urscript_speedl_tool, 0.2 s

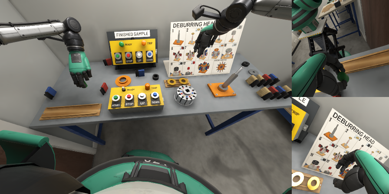R 247 263 443, 0 100 1, 14 0 99, 25, tips 15 27 125, 24 67 126, 6 67 126, -10 40 66, -21 39 59. L -313 340 326, -19 98 -6, -33 -1 94, 19, tips 15 -30 124, 24 -63 125, 6 -64 125, -10 -43 56, -22 -41 51. Base. Head 9 49. Camera 465, -1 82 57, 100 2 0

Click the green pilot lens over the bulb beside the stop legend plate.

speedl(in_tool([0.000, 0.000, 0.000, 0.00, 0.00, 0.00]), a=5) # right
rq_move(189) # right
set_thumb([0.000, 0.000, 0.000]) # right
set_index([0.000, 0.000, 0.000]) # right
set_middle([0.000, 0.000, 0.000]) # right
set_ring([0.000, 0.000, 0.000]) # right
set_little([0.000, 0.000, 0.000]) # right
speedl(in_tool([-0.243, -0.076, -0.049, 0.00, 0.00, 0.00]), a=5) # left
rq_move(244) # left
set_thumb([0.000, 0.000, 0.000]) # left
set_index([0.000, 0.000, 0.000]) # left
set_middle([0.000, 0.000, 0.000]) # left
set_ring([0.000, 0.000, 0.000]) # left
set_little([0.000, 0.000, 0.000]) # left
set_base([0.000, 0.000, 0.00])
set_head([0.00, 0.00])
